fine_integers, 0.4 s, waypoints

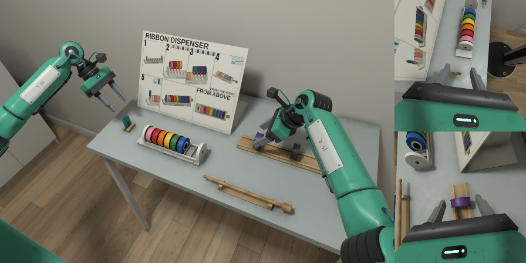R 719 -142 62, 0 59 -80, 100 0 1, 74. L 613 342 133, 0 -60 -80, -100 0 0, 50. Base. Camera 150 -261 695, 58 37 -73, 45 -89 -9
71865,-14198,6196,-18525,-18634,-6170,7423,61273,34181,13279,18516,-18559,6113,5026,0,0,0

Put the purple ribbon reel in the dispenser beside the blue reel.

71788,-14179,3632,-18526,-18634,-6170,4524,61282,34169,13280,18520,-18561,6106,5026,5,4,-2
